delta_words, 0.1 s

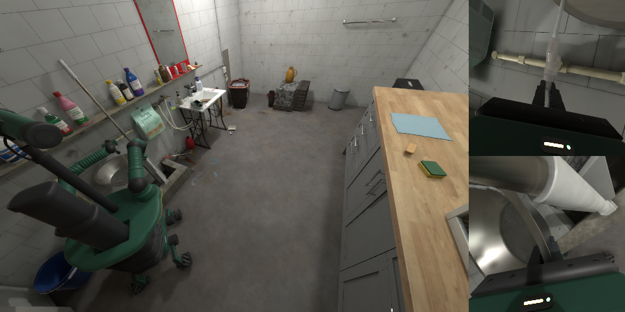R -1058 1093 1012, -49 83 -26, 73 55 39, 13. L -1233 834 1107, -64 26 73, -75 0 -66, 10. Base. Camera 1648, -7 71 70, 100 9 0

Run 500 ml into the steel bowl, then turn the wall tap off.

R up 2 tipnear 1 tipleft 1 close 13 L right 6 down 1 cw 1 close 10 B500500500
